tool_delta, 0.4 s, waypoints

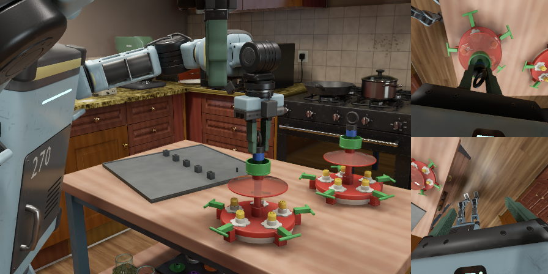R 12 50 530, 0 100 0, 2 0 -100, 110. L 119 265 918, -1 100 -1, 84 1 55, 26. Base. Camera 473, 0 25 97, 100 2 0

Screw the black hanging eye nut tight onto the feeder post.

R500500500 L500500505500499594474 B500500500
